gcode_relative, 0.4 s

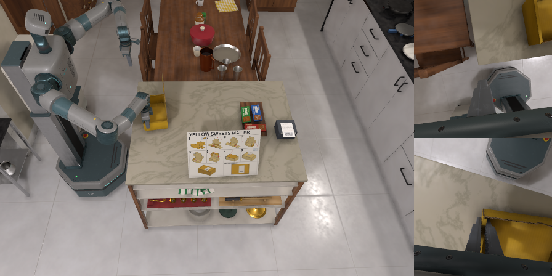R 571 -178 53, -1 0 -100, -13 99 0, 9. L 436 263 185, 0 0 -100, 0 -100 0, 0. Base. Camera 859 -1394 1637, 5 57 -82, 100 -4 3

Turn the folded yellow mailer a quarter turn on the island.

T1 G91 G1 X35.8 Y-38.2 Z-0.5 A0.2 B-0.3 C14.1 S0.0
